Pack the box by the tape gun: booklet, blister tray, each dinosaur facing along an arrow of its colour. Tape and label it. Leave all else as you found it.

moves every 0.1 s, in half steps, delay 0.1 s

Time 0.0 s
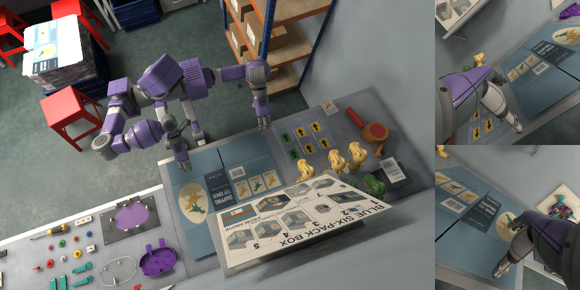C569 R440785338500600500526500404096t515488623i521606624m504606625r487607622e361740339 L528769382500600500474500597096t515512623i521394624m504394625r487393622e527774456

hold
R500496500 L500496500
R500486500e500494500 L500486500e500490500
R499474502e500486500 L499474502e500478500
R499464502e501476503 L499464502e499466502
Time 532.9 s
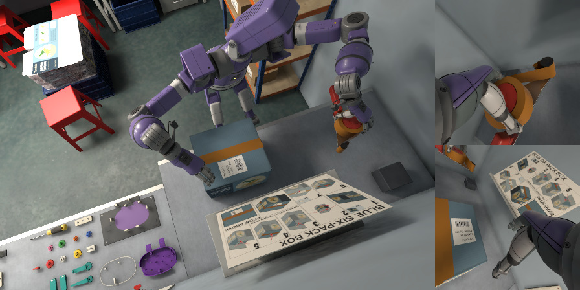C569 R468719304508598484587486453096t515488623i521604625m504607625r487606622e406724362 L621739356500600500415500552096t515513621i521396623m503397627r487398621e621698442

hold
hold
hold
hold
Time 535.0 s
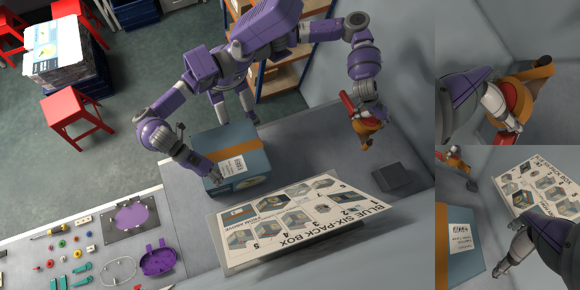C569 R473718303508598484588485455096t515488623i521604625m504607625r487606622e410723360 L649760366501600499406501535096t516513622i521394623m504395627r487398622e628708452

L578578523500484500500
L577576522500484500500
L579576522500484500500
L578574521501486498500
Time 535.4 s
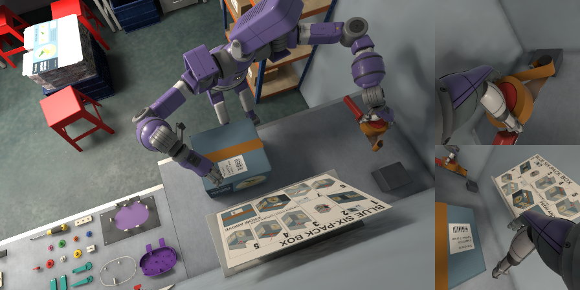C569 R473719303508598484588485455096t515488623i521604625m504607625r487606622e410723360 L666778371500600500403500523096t516513622i521394623m504395627r487398622e629715452

L579576522501486498500e499528473
L572570519500486500500e497530469
L559558516500488500500t495487501i500513503e495530468
L543540512500490500500e494522472
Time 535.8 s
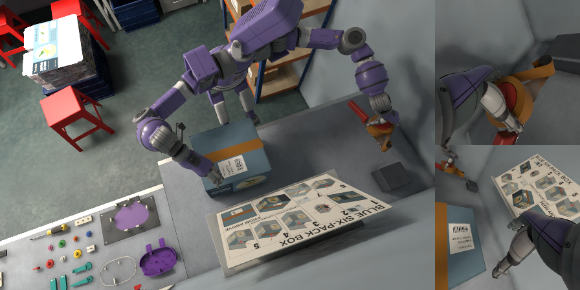C569 R473718303508598484588485455096t515488623i521604625m504607625r487606622e410724360 L683794376500600500401500513096t516513622i521394623m504395627r487398622e628722446

L529526507e496518481
L513510502e499508487
hold
hold
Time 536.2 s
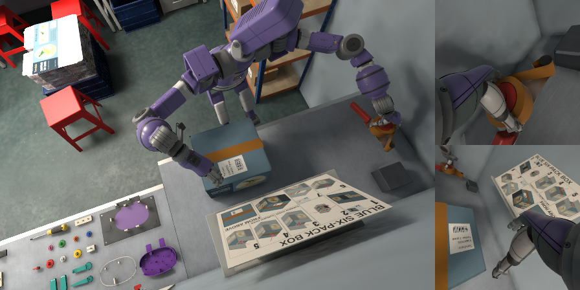C569 R473718303508598484588485455096t515488623i521604625m504607625r487606622e410724360 L688800377500600500400500510096t515511622i521395623m504395627r487398622e628726442

hold
L498498499500498500500
hold
hold
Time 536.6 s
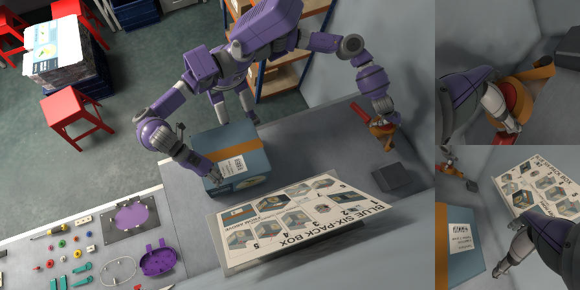C569 R473719303508598484588485455096t515488623i521604625m504607625r487606622e410723360 L688800377500600500400500509096t515512622i521396623m504396627r487398622e627726441

hold
hold
Lt498487502i500510503m500515500r500502501
hold
hold
Lt499487502m500514500r501504501
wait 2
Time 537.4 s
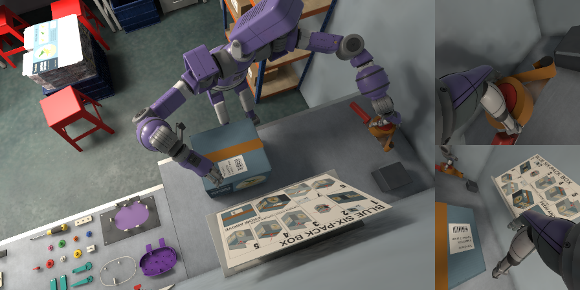C569 R473719303508598484588485455096t515488623i521604625m504607625r487606622e410723360 L688800377500600500400500509096t514513621i522396624m504397627r487399623e627726441

hold
hold
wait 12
L499508497502502501500
L500524493501504503500
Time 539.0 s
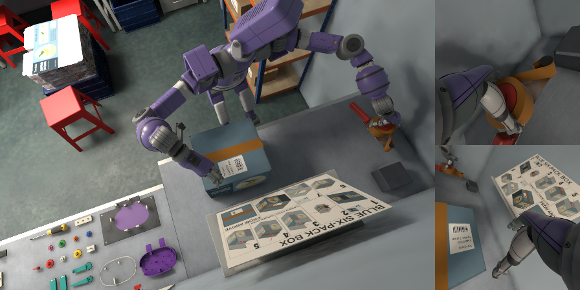C569 R473719303508598484588485455096t515488623i521604625m504607625r487606622e410723360 L688800377500600500400500509096t515513621i522396624m504398627r488400623e627726441

L501544488502504504500
L501556488502504504500
L499552487502504504500
L500544493501504503500
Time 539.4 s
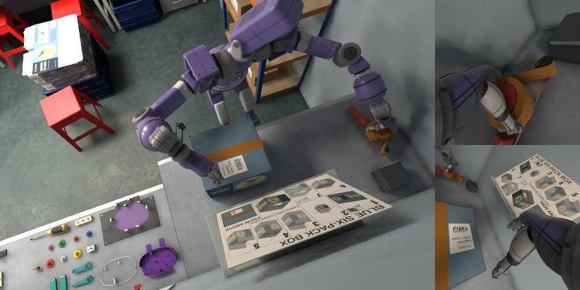C569 R473719303508598484588485455096t515488623i521604625m504607625r487606622e410724360 L688811375497600502401497512096t515513621i522396624m504398627r488400623e626732436

L499528497
L500518500
L500514500t499486503i498509502r500504501
hold
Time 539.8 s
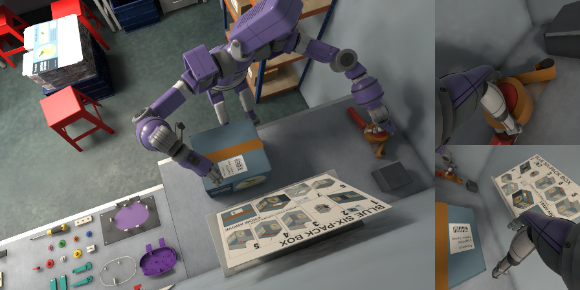C569 R473718303508598484588485455096t515488623i521604625m504607625r487606622e410723360 L688815374496600502401496513096t515513621i522397624m503398627r488400623e624737432

hold
hold
hold
hold
hold
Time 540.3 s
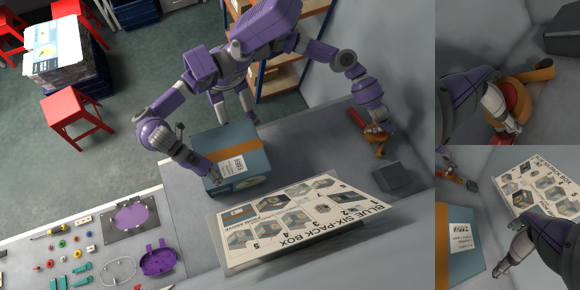C569 R472719303508598484588485455096t515488623i521604625m504607625r487606622e410723360 L688815374495600502401495514096t515514622i522395623m503396626r487398623e623737432

hold
hold
L503500499500500500500
hold
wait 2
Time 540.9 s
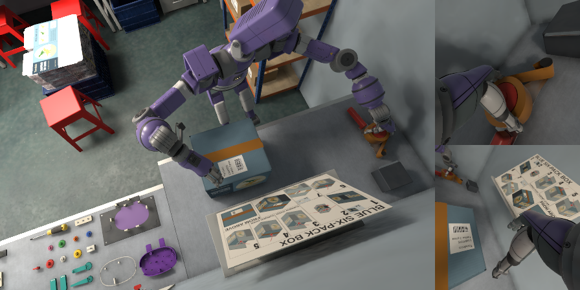C569 R473719303508598484588485455096t515488623i521604625m504607625r487606622e410724360 L688815374494600502401494514096t517513622i522394623m503395626r487398623e624737432

Lt496487501i498513503m503517501r501505501
L500498500500500500500
hold
hold
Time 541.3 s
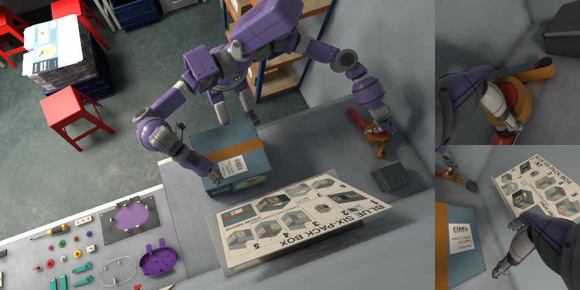C569 R473719303508598484588485455096t515488623i521604625m504607625r487606622e410724360 L688815374494600502401493514096t517511623i522394623m503395626r487398623e624737432

Lt494488501
L500498500500500500500
hold
L500498500
hold
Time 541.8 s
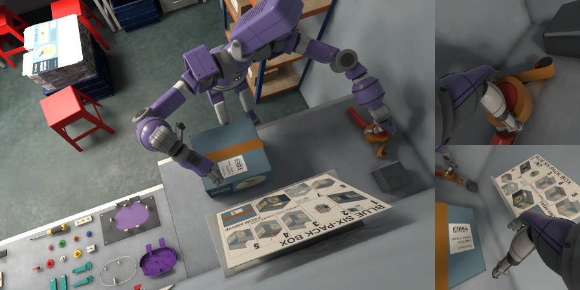C569 R473719303508598484588485455096t515488623i521604625m504607625r487606622e410723360 L688815374494600503401493514096t516511622i521394623m504395626r488398623e623737432

hold
L500500500t497493501i499507502m501509501r500503501
Lt500499500i500501500m500501500r500501500
Lt500501500i500499500m500499500r500499500
Lt500501499i500498499m500498499r500498500
Lt500502499i500498499m500498499r500497499
